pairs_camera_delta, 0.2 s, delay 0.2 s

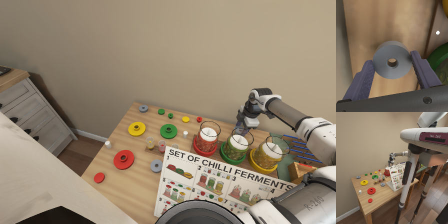R 374 89 753, 0 68 73, -1 73 -68, 56. Base. Camera 672, 0 -69 -73

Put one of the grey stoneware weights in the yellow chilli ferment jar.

position x=+19 y=-47 z=-105 rotation rx=+0.2 ry=+2.0 rz=+2.0 grip=-10 | base forward=+0 left=+0 turn_left=+0.0
